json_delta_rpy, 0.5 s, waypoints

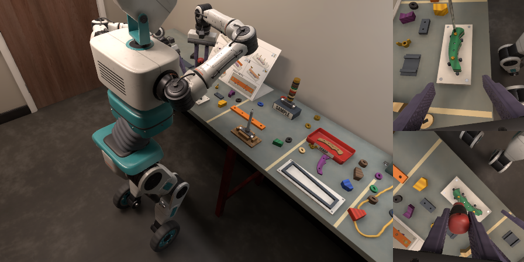R 422 16 207, 0 0 -100, -52 86 0, 33. L 412 161 70, 6 -57 -82, -99 -10 0, 90. Base. Camera -446 -780 889, 53 49 -70, 71 -71 5

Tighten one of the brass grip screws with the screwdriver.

{"right": {"position": {"x": -1.8, "y": 0.8, "z": 0.4}, "rotation": {"roll": 0.1, "pitch": 0.1, "yaw": 62.5}, "grip": 0.00}, "left": {"position": {"x": 0.1, "y": 0.0, "z": 0.4}}}
